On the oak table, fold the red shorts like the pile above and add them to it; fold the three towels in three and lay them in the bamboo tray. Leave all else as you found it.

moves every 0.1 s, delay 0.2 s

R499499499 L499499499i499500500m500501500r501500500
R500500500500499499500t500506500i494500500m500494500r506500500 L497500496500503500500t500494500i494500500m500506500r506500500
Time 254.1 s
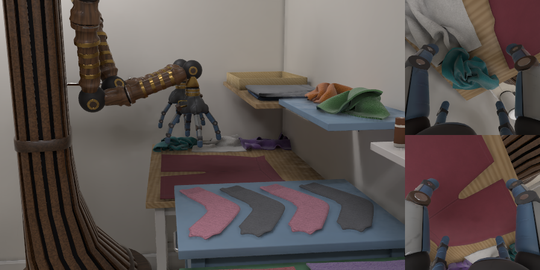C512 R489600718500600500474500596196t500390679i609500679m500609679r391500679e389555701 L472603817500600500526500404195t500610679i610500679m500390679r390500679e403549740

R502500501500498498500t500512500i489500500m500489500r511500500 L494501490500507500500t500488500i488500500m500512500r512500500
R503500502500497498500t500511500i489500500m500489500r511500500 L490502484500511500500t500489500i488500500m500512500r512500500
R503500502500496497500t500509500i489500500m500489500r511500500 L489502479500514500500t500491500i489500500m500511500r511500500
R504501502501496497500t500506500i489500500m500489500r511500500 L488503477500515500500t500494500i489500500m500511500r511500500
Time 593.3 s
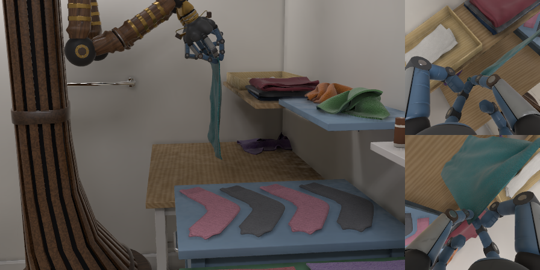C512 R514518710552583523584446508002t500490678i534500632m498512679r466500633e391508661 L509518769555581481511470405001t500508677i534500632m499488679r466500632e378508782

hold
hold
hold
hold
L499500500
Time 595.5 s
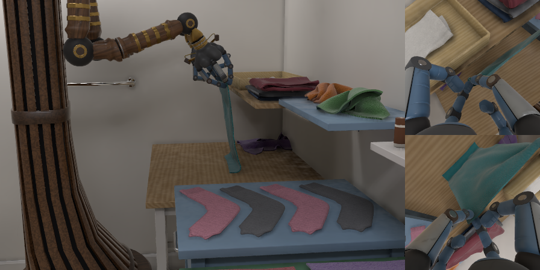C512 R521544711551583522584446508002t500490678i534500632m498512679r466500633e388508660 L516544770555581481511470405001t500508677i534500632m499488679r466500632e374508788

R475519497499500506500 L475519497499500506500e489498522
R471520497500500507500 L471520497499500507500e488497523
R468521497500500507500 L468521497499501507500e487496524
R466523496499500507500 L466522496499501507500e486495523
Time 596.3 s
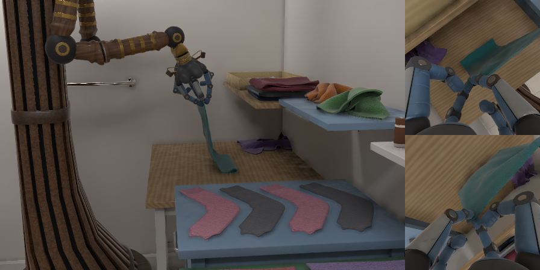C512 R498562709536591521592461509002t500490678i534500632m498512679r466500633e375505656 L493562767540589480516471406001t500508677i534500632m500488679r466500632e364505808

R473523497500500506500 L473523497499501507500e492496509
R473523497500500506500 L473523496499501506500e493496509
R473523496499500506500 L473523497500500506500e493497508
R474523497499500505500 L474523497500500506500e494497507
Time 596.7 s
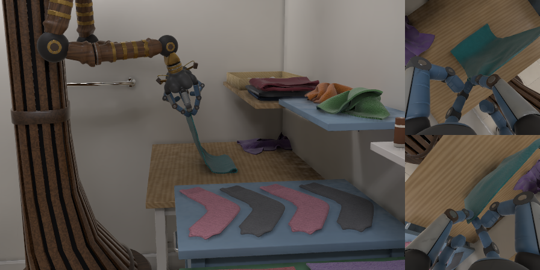C512 R486572708528594520595470510002t500490679i534500632m498512679r466500633e369504654 L480572766531593478519472406001t500508677i534500632m500488679r466500632e360502814

R473524497500500505500 L474524497499500505500
R473525496500500505500 L473525497499500505500
R473526496499500505500 L473526498500500505500
R473526496499500505500 L474527497500501505500e495497506
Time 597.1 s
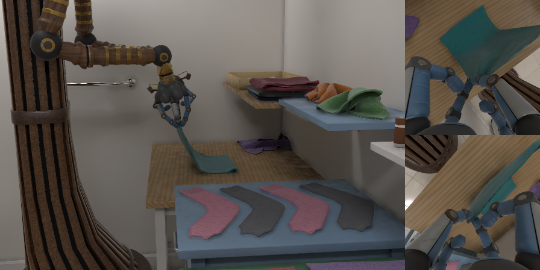C512 R472585706519596519597479510002t500490679i534500632m498512679r466500633e363501652 L467585765523595478521473406001t500508677i534500632m500488679r466500632e355501818

R473527497500500504500 L473527497499501505500e496497507
R474527497500500504500 L473527496499500504500e495498505
R474527497500500504500 L473528497500500504500e495498503
R473528496500500504500 L473528497500500504500e496498502
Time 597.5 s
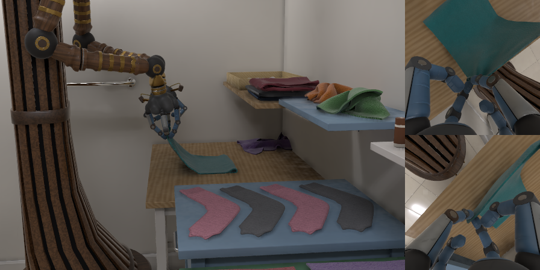C512 R460597705512598518599486510002t500490679i534500632m498512679r466500633e360500651 L455597764516596477523474406000t500508677i534500632m500488679r466500632e353499820

R472529496500500503500 L473528497499500503500e496499502
R471530497500500503500 L472530497499500503500e496499501
R471531497500500503500 L471532497500500503500e497500499
R472531496500500502500 L472530497500500502500e498500499
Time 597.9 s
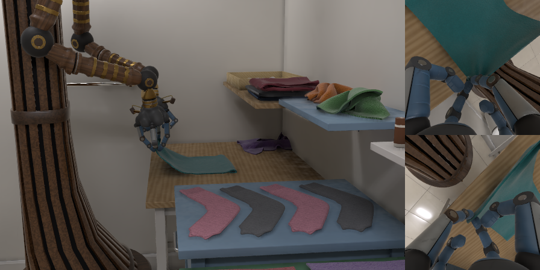C512 R449610704507598518599491510002t500490679i534500632m498511679r466500633e357499651 L444610763511597477524475406000t500508677i534500632m500488679r466500632e351499821

R474529496500500502500 L475528497500500502500e498501498
R479524497 L479524497e499501497
R483520497 L483520497e499501498
R487515498 L488515498
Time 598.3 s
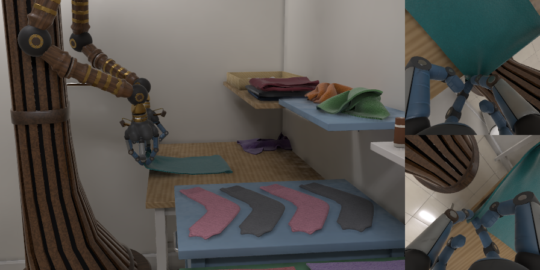C512 R437623703503598518599495510002t500490679i534500632m498511679r466500633e356498650 L432623762508597477525476406000t500507677i534500632m500488679r466500632e350499820

R491511499 L491511499
R496505499 L496505499
L499501499
hold
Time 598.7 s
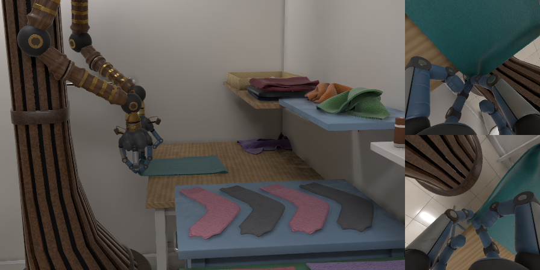C512 R432629702503598518599495510002t500490679i534500632m498511679r466500633e356498651 L427629761507597477525476406000t500507677i534500632m500488679r466500632e350499819

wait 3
R500500499 L500500499
hold
R500500500
R500500500
hold
hold
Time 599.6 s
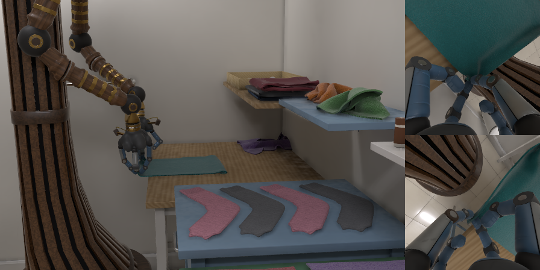C512 R433630702503598518599495510002t500490679i534500632m498511679r466500633e356499651 L428630761507597477525476406000t500507677i534500632m500488679r466500632e350500819

Lt500506501m500494501
Lt500512503
Lm500493501
Lt500512502m500493501
Lt500512502m500493500
Lt500512501m500493500
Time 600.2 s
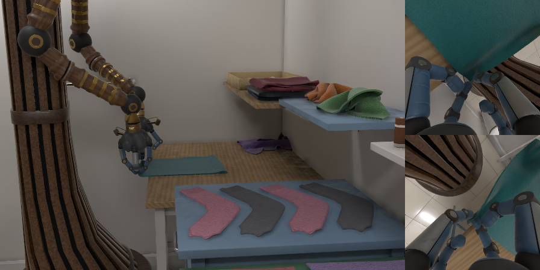C512 R433630702503598518599495510002t500490679i534500632m498511679r466500633e356499651 L428630761507597477525476406016t500519680i534500632m500483680r466500632e350500819

Lt500512501m500493500
Lt500512500m500493500
Lt500512500m500493500
Lt500509499m500493500
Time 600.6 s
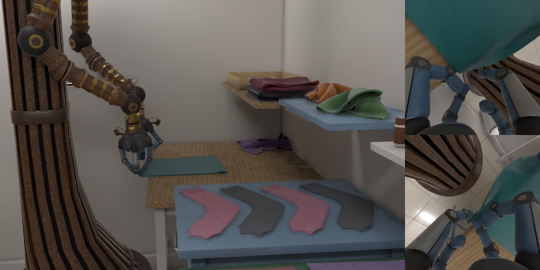C512 R433630702503598518599495510002t500490679i534500632m498511679r466500633e356499651 L428630761507597477525476406039t500534681i534500632m500475680r466500632e350500819

Lt500503498m500493499
Lt500499497m500493499
Lt500496497m500494499
Rt500488502m502507501 Lm500492500
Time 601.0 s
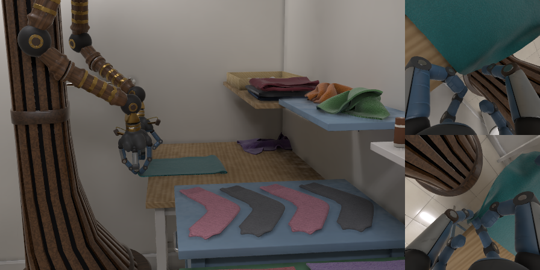C512 R433630702503598518599495510002t500490679i534500632m498511679r466500633e356499651 L428630761507597477525476406056t500543680i534500632m500467679r466500632e350500819

Lt500498499
Rt500488502
Rt500488502m500507500
Rt500488501m500507500
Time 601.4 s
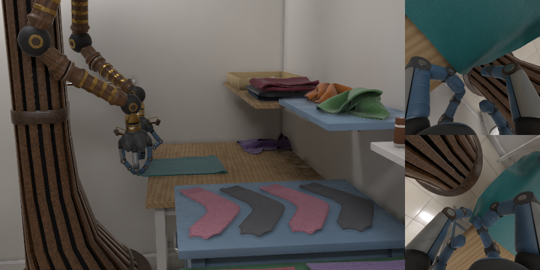C512 R433630702503598518599495510013t500482680i534500632m500515679r466500633e356499651 L428630761507597477525476406060t500540677i534500632m500460679r466500632e350500819

Rt500488501m500507500
Rt500488500m500507500
Rt500488500m500507500
Rt500490499m500507500
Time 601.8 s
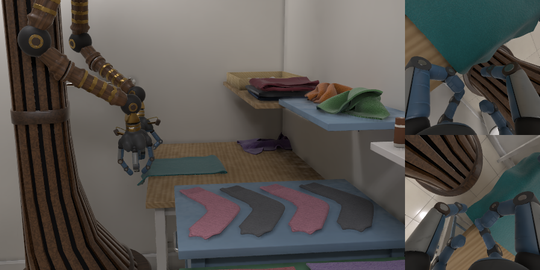C512 R433630702503598518599495510036t500468682i534500632m500523679r466500633e356499651 L428630761507597477525476406062t500539677i534500632m500458679r466500632e350500819

Rt500496498m500507499
Rt500501497m500507499
Rt500504497m500507500
Rt500505497m500509501
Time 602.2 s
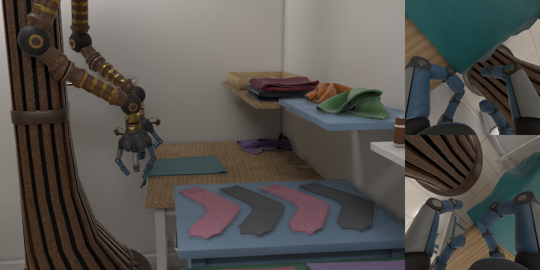C512 R433630702503598518599495510056t500456680i534500632m500531678r466500633e356499651 L428630761507597477525476406062t500539677i534500632m500458679r466500632e350500819

Rm500508501
hold
hold
hold
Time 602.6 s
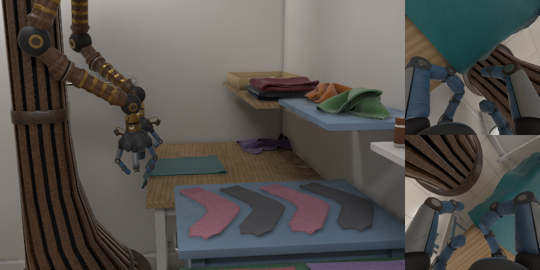C512 R433630702503598518599495510060t500461677i534500632m500541679r466500633e356499651 L428630761507597477525476406062t500539677i534500632m500458679r466500632e350500819

hold
hold
hold
hold
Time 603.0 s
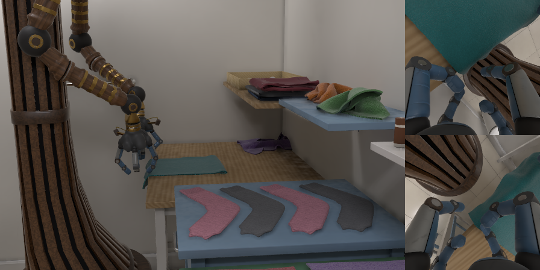C512 R433630702503598518599495510062t500461677i534500632m500542679r466500633e356499651 L428630761507597477525476406062t500539677i534500632m500458679r466500632e350500819

hold
hold
hold
hold
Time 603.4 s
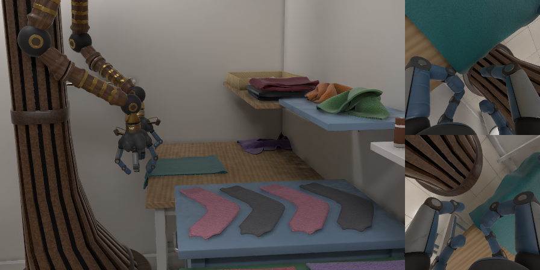C512 R433630702503598518599495510062t500461677i534500632m500542679r466500633e356499651 L428630761507597477525476406062t500539677i534500632m500458679r466500632e350500819

hold
hold
hold
hold
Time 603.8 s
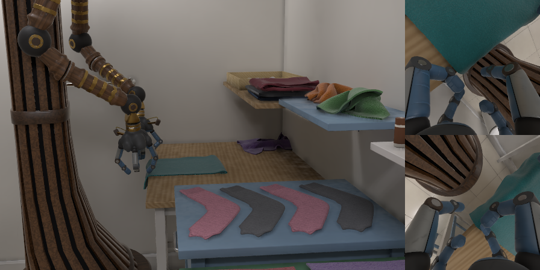C512 R433630702503598518599495510062t500461677i534500632m500542679r466500633e356499651 L428630761507597477525476406062t500539677i534500632m500458679r466500632e350500819

R501498499 L502498499500505499500
R503497498499500500500 L504497498501510499500
R505495496 L507496497501511499500
R507493496499500500500 L509494496501511498500
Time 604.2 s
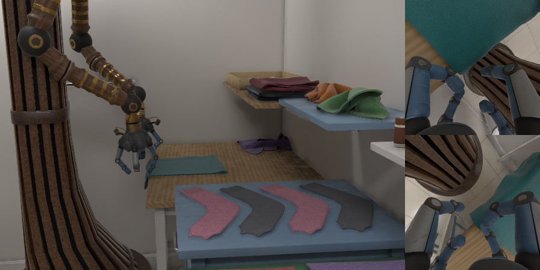C512 R433629702503598517599495510062t500461677i534500632m500542679r466500633e356499651 L429629761507597477518476405062t500539677i534500632m500458679r466500632e351500820

R508492496 L511493496502511498500e512500503
R509492496 L512494496502511499500
R509493497499500500500 L512494497501511499500
R509495497 L511495498501511498500
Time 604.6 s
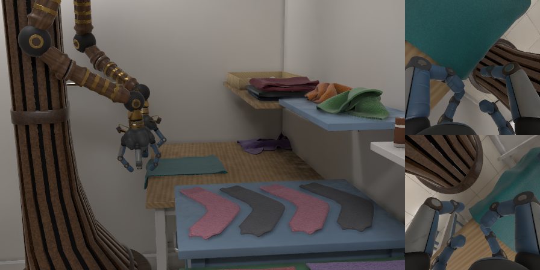C512 R436626700503599516599495510062t500461677i534500632m500542679r466500633e356499651 L433627759505597478503477403062t500539677i534500632m500458679r466500632e355500820

R508496499 L510496498502513498500
R508497500499500500500 L509497499502515498500e513501502
R509497501 L509497499502515498500
R510497502499500500500 L509497500502515497500e508502496
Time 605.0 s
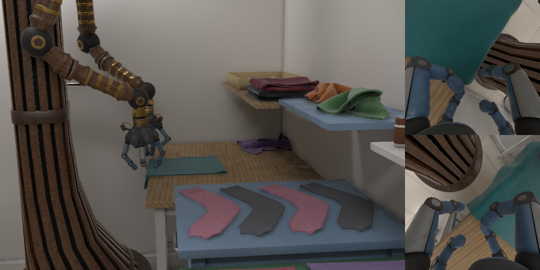C512 R441624700503599515599496510062t500461677i534500632m500542679r466500633e358500651 L438625759503598479481480404062t500539677i534500632m500458679r466500632e361501820

R510498502 L509497499502516497500e502503490
R509499502499500500500 L508498500503516498500e501505487
R508498502 L508498500503515498500e501505487
R509498502499500501500 L508498500502515498500e504503491
